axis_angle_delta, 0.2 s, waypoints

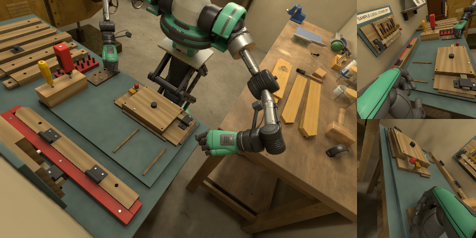R 330 -214 825, 6 9 -99, 64 76 11, 2, tips 17 34 105, 19 57 107, 6 43 72, -10 40 64, -21 39 58. L 504 403 989, -28 -23 -93, -57 82 -3, 12, tips 18 -28 107, 18 -66 108, 7 -44 74, -10 -40 66, -21 -39 59. Base. Camera 907 410 1515, -61 -20 -77, -54 82 21

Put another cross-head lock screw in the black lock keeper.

right position: 0.0 0.0 1.2; rotation: -0.05 -0.54 0.84 0.3; gripper: 0.1; thumb: 0.0 0.1 0.0; index: 0.0 -0.2 -0.1; middle: 0.0 0.0 -0.2; ring: 0.0 0.1 -0.2; little: 0.0 0.1 -0.2
left position: 0.0 0.0 0.0; rotation: 0.09 -0.44 0.89 0.8; gripper: 1.2; thumb: 0.0 0.0 0.1; index: 0.0 0.1 0.1; middle: 0.0 0.0 0.0; ring: 0.0 0.0 0.0; little: 0.0 0.0 -0.1
base: 0.0 0.0 0.0
